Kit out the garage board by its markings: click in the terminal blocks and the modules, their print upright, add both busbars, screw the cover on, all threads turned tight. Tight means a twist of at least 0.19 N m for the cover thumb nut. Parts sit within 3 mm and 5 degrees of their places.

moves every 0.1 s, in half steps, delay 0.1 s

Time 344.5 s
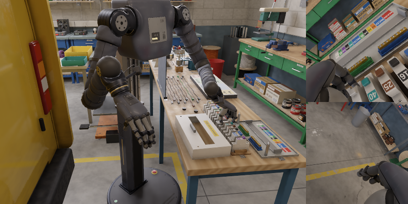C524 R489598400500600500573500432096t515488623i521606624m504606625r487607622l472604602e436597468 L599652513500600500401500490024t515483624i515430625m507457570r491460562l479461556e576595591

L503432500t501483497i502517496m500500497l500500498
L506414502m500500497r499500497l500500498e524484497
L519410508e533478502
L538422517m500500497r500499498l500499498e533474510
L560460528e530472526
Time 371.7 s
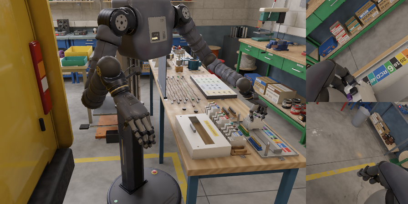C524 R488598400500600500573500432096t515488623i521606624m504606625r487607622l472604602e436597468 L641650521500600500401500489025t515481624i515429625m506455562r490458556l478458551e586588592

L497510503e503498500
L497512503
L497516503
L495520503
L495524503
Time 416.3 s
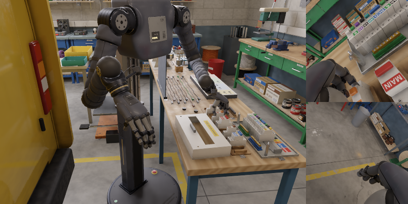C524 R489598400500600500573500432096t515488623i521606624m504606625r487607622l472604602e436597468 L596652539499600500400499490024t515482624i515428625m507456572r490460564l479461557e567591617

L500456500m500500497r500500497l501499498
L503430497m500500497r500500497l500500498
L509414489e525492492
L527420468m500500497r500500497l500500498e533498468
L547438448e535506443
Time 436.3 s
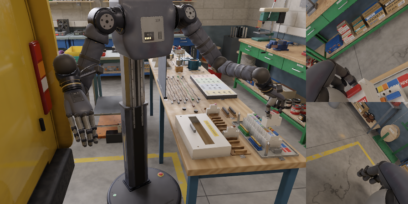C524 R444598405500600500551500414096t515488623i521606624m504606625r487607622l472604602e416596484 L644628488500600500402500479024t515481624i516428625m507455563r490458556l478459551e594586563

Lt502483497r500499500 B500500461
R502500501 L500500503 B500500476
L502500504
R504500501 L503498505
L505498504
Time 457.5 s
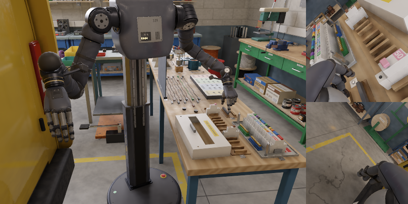C524 R430598410500600500542500409096t515488623i521606624m504606625r487607622l472604602e408596493 L615656570500600500490500599070t515512623i515396624m506456574r490460566l478461560e554570627

L498512499
hold
hold
L500500500
hold
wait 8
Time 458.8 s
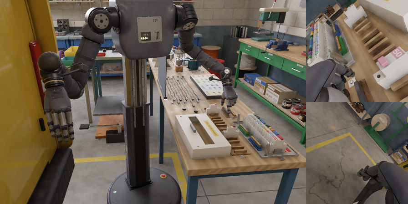C524 R430598410500600500542500409096t515488623i521606624m504606625r487607622l472604602e408596493 L614658570499600500490500599070t515512623i515396624m506456574r490460566l478461560e555571626

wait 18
L501490498501498498500
L503484497500498497500
L500496497
L498512499
L500514500
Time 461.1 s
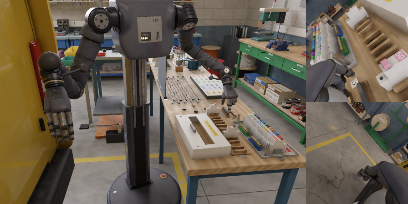C524 R430598410500600500542500409096t515488623i521606624m504606625r487607622l472604602e408596493 L615656570501600500489500599070t515512623i515396624m506456574r490460566l478461560e554571627

hold
hold
hold
hold
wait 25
L500488497
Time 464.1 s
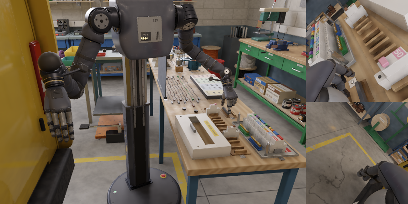C524 R430598410500600500542500409096t515488623i521606624m504606625r487607622l472604602e408596493 L615658570501600500489500599070t515512623i515396624m506456574r490460566l478461560e554572626

L500482497502502501500
L498494499
L498512499
L501514498
hold
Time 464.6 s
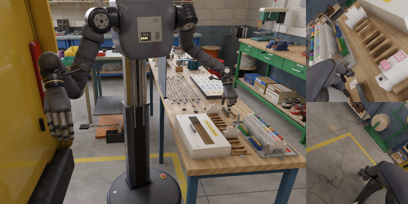C524 R430598410500600500542500409096t515488623i521606624m504606625r487607622l472604602e408596493 L614657569500600501490499599070t515512623i515396624m506456574r490460566l478461560e555571626

hold
hold
hold
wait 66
L500508506t500494501i500502501
L502516510t500485501i500511501
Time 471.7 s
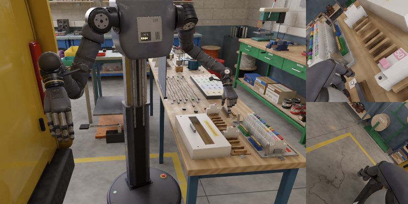C524 R430598410500600500542500409096t515488623i521606624m504606625r487607622l472604602e408596493 L615658569500600501490499599070t515512623i515396624m506456574r490460566l478461560e555571626

L502514507497500500500i500512501
L500506503t500498501i500504501
Lt500494502i500504502m500500499r500500499l501500499
Lt501487502i501512503m500500497r500500497l501500497
Lt501482501i501517502
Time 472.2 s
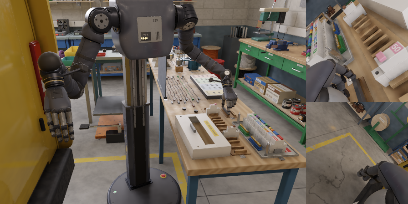C524 R430598410500600500542500409096t515488623i521606624m504606625r487607622l472604602e408596493 L615660571500600499490501599058t515503625i515403626m506456574r490460565l479461559e555573625

Lm500500497r500500497l501500497
L500498500m500500497r500500497l501500497
L501478498m500500497
L506456492m500500497r500500497l500500498
L519436474m500500497r500500497l500500498
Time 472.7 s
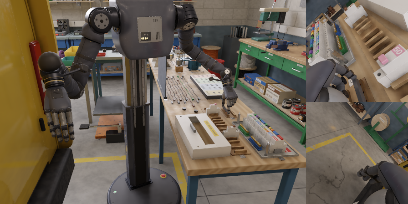C524 R430598410500600500542500409096t515488623i521606624m504606625r487607622l472604602e408596493 L615657570500600499490501599057t515502625i515404626m506456569r491460561l480461555e554572626

L532428454e531484503
L546438434m500500497r499499498l500499498e543506484
L555456421e560516470
L560466414
L560468414m500499498r500499499l500499499
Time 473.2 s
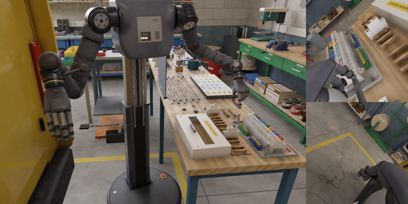C524 R430598410500600500542500409096t515488623i521606624m504606625r487607622l472604602e408596493 L626641554500600499490501599057t515502625i515404626m506456565r490459558l479460552e564570624

L557468415
L557468417
L559474416500498500500r500499499l500499499
L557486415
L548522428
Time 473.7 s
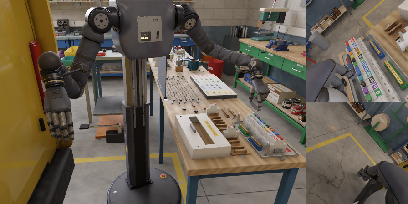C524 R430598410500600500542500409096t515488623i521606624m504606625r487607622l472604602e408596493 L643634531499600500489500599057t515502625i515404626m506455563r490458556l478459551e586572611

L538556446
L520564470
L505550488
L497528500
hold
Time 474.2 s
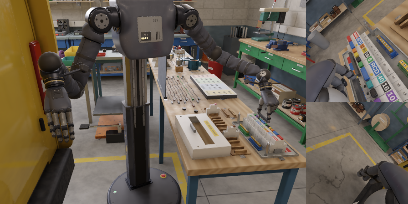C524 R430598410500600500542500409096t515488623i521606624m504606625r487607622l472604602e408596493 L650646521499600500489500599057t515502625i515404626m506455563r490458556l478458551e593577595

hold
L500500500
hold
L497504500501500498500
L496508502
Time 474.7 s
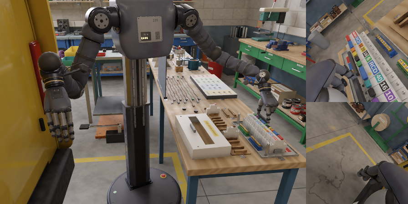C524 R430598410500600500542500409096t515488623i521606624m504606625r487607622l472604602e408596493 L650647521500600500489500599057t515502625i515404626m506455563r490458556l478458551e593578595

L497510500
L498510499
L498512499
L500512500
L500510500
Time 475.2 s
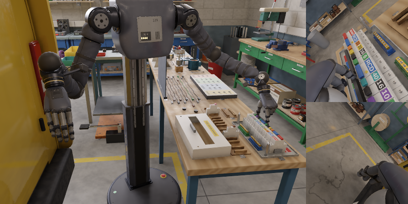C524 R430598410500600500542500409096t515488623i521606624m504606625r487607622l472604602e408596493 L649650521500600500489500599057t515502625i515404626m506455563r490458556l478458551e592579594

L500510500
L500510500
L500506500
hold
hold
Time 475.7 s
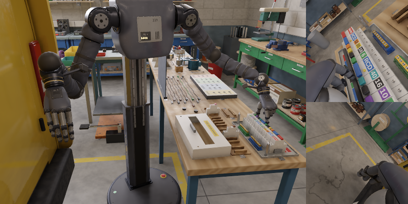C524 R430598410500600500542500409096t515488623i521606624m504606625r487607622l472604602e408596493 L649652521500600500489500599057t515502625i515404626m506455563r490458556l478458551e592580593

R518504510 L500502500t500487502i500512502r500499500
R537508521 L500498500t500496501i500504501
R548510527 L502496501t500501500i500499500r500501500
R552510531 L502496501t500502500i500498500r500501500
R552512531 L500494500t500503500i500497500
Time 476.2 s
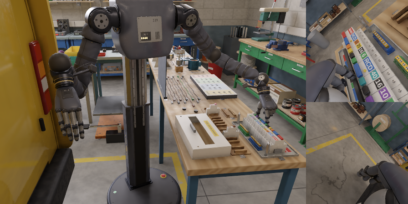C524 R438600415500600500542500409096t515488623i521606624m504606625r487607622l472604602e411598496 L649651521500600500489500599060t515504625i515403626m506455563r490458556l478458551e592580593

R552512531 L500486500
R552512531 L498468499500496500500t500503500m500501503r500501502l500501501
R552512531 L497452497500492500500i500497499m500500506r500501504l501502505
R552512531 L491448495500484500500t500502499m500500506l500501504
R554512533e532512524 L487454494498476499500i500496499m500500506r500501506l501502504
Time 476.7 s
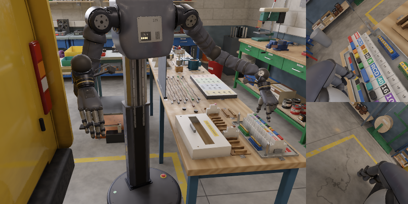C524 R453604423500600500542500409096t515488623i521606624m504606625r487607622l472604602e417601503 L649643520501600500485500599064t515508624i515401626m506456567r490459559l478460553e593577597

R554512533 L485468493497470497500m500501505l500501504
R552512531e508504518 L488482492497466497500t500501500m500501504r500500504l501501504
R552512531e492500512 L491486492497464497500m500500503r500500502
R551512530e500500513 L490488494497464497500r500500502
R545510528e499500507 L490488494498464496500l500500501
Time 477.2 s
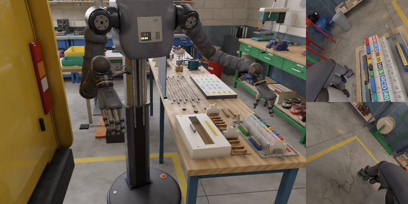C524 R467607432500600500542500409096t515488623i521606624m504606625r487607622l472604602e421603509 L646636518503600498456503590067t515509624i515398625m506457574r491460565l479461559e587578603

R539508523e490498499 L488490492500466497500
R521506513e490498497 L488490492497466497500
R506502502 L489488491497464497500
R500500500 L487490491497464497500
L487490491498466496500
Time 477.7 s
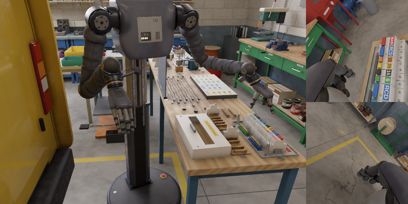C524 R474608436500600500542500409096t515488623i521606624m504606625r487607622l472604602e420603509 L643633516506600497429507570067t515509624i515398625m506456574r491460566l479461559e575588599

L487490491500466497500
L487490491498464496500
L487490491498464496500
L485490490497466497500
L487490491497466497500
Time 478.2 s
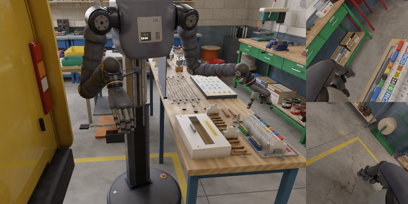C524 R474608436500600500542500409096t515488623i521606624m504606625r487607622l472604602e420603509 L639630514510599498410511542067t515509624i515398625m506456574r491460566l479461559e563598588

L488494492500466497500
L490500494500466497500e472516455
L492502494497468497500e485510469
L495506496498474499500e497504482
L500508500501482498500
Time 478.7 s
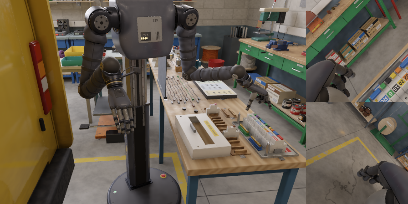C524 R474608436500600500542500409096t515488623i521606624m504606625r487607622l472604602e420603509 L636629512513599499402513511067t515509624i515398625m506456574r491460566l479461559e555603577

Le503500497
L500500500500498500500
hold
hold
hold
L500500500 B500500493
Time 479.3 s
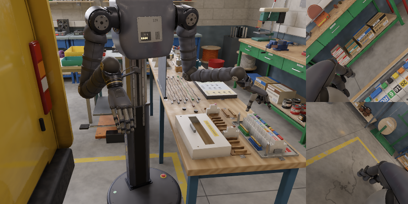C524 R474608436500600500542500409096t515488623i521606624m504606625r487607622l472604602e420603509 L636630512514599500401514506067t515509624i515398625m506456574r491460566l479461559e555603575

B500500482
B500500468
R497500500 L497500497 B500500456
B500500446
L497498497 B500500438
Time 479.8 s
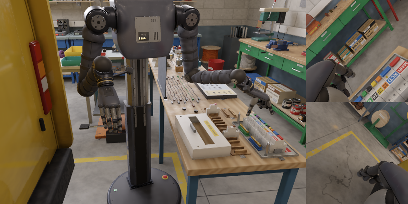C524 R461608438500600500532500405096t515488623i521606624m504606625r487607622l472604602e416603515 L631630496514599498402514516067t515509624i515398625m506456574r491460566l479461559e557603569

R497500500 B500500432
B500500428
L500500500 B500500425
B500500425
B500500428
